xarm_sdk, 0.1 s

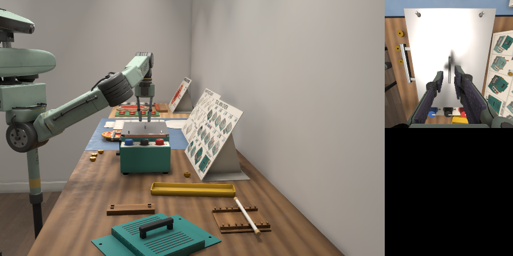R 466 422 194, 0 -1 -100, 89 46 0, 24. Base. Camera 1209 -1003 473, -34 92 -20, 94 35 2
arm.set_servo_cartesian([466.1, 421.7, 193.7, -180.0, 0.4, 117.7])
arm.set_gripper_position(172)
base.move(0.0, 0.0, 0.0)

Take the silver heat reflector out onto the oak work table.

arm.set_servo_cartesian([465.3, 425.6, 174.7, -180.1, 0.0, 118.0])
base.move(0.1, 0.0, 0.0)
